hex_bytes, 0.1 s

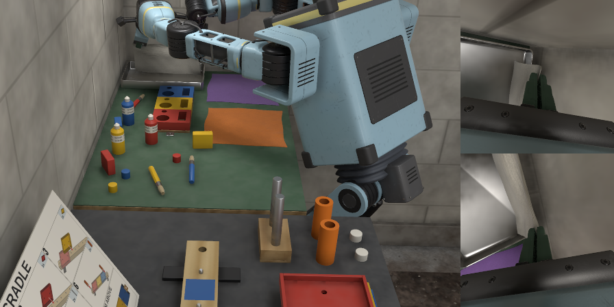R -109 774 2107, -6 84 54, 2 -54 84, 2. L -311 775 2108, -26 79 55, 8 -55 83, 3. Base. Camera 898, 2 50 86, 100 -3 0

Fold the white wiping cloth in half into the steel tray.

7FD7E47FD800800800FFF8067F37F97FC7E47EFF2E800800800
